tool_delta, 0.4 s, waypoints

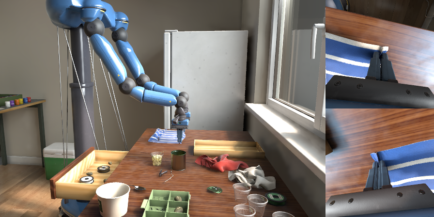R 101 452 1524, 0 100 0, -98 0 18, 3. L 135 451 1755, -1 100 0, 99 1 -12, 7. Base. Camera 1215, 0 17 99, 100 0 0

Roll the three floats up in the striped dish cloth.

R500517467511500500503 L502483469488499503499 B500500500
